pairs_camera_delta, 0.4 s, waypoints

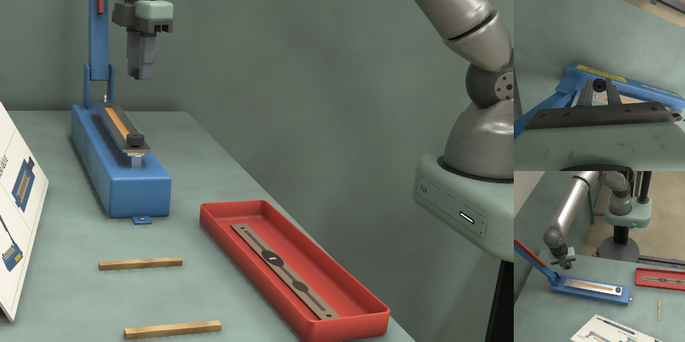R -198 -170 1372, -9 95 31, 67 29 -69, 23. Camera 422, 9 -95 -31

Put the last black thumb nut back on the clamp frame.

position x=-48 y=+18 z=-23 rotation rx=+3.2 ry=-34.0 rz=-10.8 grip=-23
